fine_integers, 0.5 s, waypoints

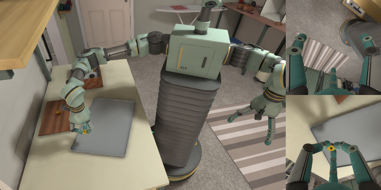R 496 -444 86, 1 0 -100, -80 60 -1, 14, tips 0 -18 146, 8 5 146, -15 9 146. L 363 269 240, 0 0 -100, 0 -100 0, 142, tips 0 82 147, 71 -41 147, -71 -41 147. Base. Camera 902 -45 764, -72 -20 -66, -28 96 3
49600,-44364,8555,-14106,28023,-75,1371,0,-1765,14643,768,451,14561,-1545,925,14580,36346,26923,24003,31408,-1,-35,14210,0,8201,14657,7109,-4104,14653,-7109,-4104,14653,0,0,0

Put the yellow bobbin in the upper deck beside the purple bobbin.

31608,-56088,10775,-7142,30601,8,0,0,-1011,14284,69,50,14161,-685,344,14117,36312,26830,24036,31417,1,-26,14210,0,8202,14656,7111,-4105,14652,-7111,-4104,14652,-7,9,2
